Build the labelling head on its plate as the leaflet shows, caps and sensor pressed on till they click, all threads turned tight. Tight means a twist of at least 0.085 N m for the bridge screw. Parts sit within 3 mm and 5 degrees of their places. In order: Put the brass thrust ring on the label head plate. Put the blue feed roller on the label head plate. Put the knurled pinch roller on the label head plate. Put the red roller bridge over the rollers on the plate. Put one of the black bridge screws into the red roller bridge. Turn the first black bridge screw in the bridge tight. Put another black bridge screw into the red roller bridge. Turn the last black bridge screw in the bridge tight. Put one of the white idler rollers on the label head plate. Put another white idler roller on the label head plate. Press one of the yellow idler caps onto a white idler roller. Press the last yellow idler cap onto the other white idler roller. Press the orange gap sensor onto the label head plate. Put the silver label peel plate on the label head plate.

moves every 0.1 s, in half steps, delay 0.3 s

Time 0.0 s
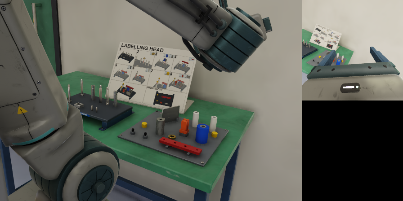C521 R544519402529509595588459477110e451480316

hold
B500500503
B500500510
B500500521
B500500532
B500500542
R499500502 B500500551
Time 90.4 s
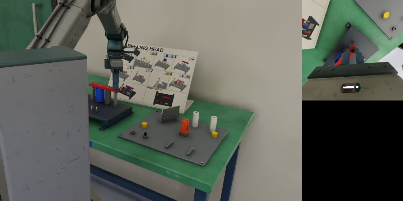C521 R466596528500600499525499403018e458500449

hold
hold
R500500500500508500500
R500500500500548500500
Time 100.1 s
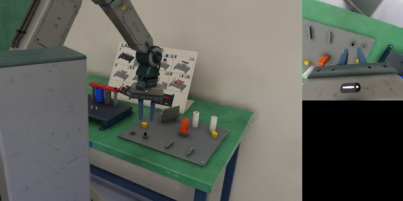C521 R500608475500600499402500517028e455487432

R499542502
R500530500
R500518500
hold
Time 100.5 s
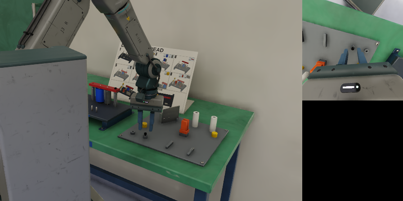C521 R500618475500600499402500517028e459491435

R500502500
hold
hold
R500498500500500500472
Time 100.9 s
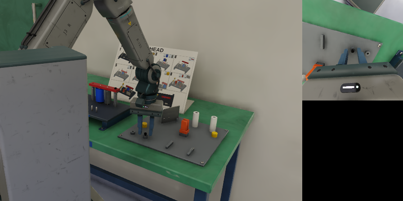C521 R500621475500600499402500517028e461493438

hold
hold
R500500500
R500490500
R500472500
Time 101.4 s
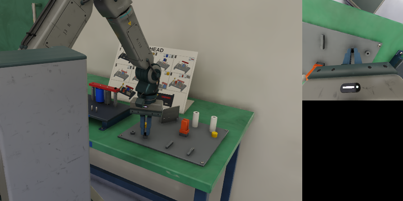C521 R500621475500600499402500517009e461493437

R492448508500488500500
R481430520500466500500
R467424538500448500500
R452430551498440499500
R441442564498434499500
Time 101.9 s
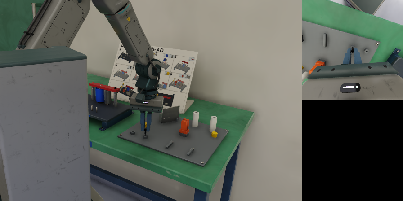C521 R500615476500600499401500514009e458490435

R437452573500428500500
R434460574499426502500
R433466576499424502500
R431470577500422500500
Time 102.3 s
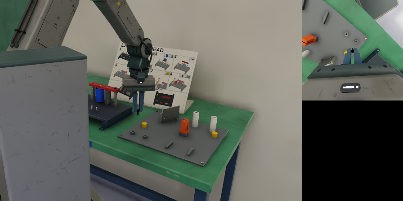C521 R491601486501600499404500473009e452485431

R431472577500422500500
R430476579500422500500
R430480579502422501500
R430482579502424501500
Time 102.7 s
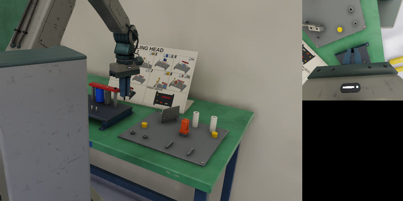C521 R475592504501600499439499421009e449487435

R428484578500426500500
R427488580500426500500
R428490583500430500500
R432494578500436500500
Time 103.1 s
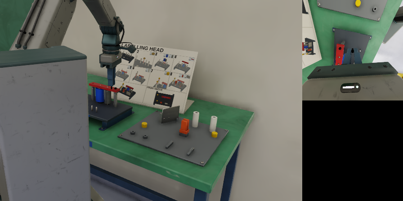C521 R460588521500600499490499400009e448492444

R438500569502444501500e497546553
R451510555502458501500
R470516535502474501500
R482516516500486500500
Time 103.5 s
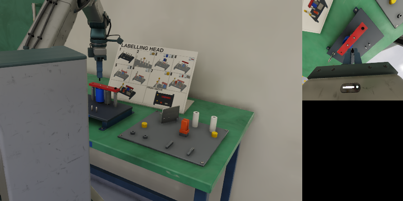C521 R445587538501600499539499408009e447501455

R493512506500494500500
hold
hold
R501500498
